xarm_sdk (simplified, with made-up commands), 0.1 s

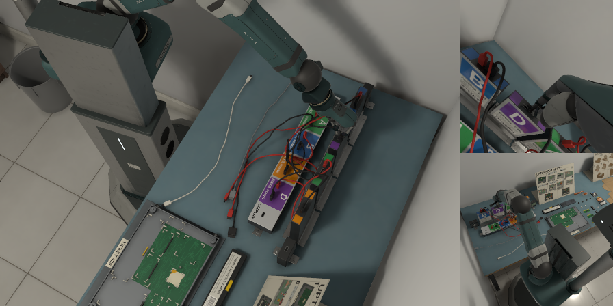R -8 -640 169, -2 7 -100, -9 -99 -7, 0, tips 10 55 119, 14 69 128, 7 45 63. Base. Camera -722 -698 1431, 39 22 -89, 35 -93 -7
arm.set_servo_cartesian([-7.8, -639.5, 168.6, -176.0, 1.4, -4.9])
arm.set_gripper_position(0)
arm.move_thumb(10.5, 54.7, 119.1)
arm.move_index(14.1, 69.4, 128.2)
arm.move_middle(6.7, 45.1, 62.8)
base.move(0.0, 0.0, 0.0)

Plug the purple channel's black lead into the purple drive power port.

arm.set_servo_cartesian([-3.3, -630.1, 143.6, -173.0, 1.5, -4.5])
arm.move_thumb(21.5, 87.2, 94.8)
arm.move_index(28.4, 4.2, 88.2)
arm.move_middle(6.7, 45.1, 62.9)
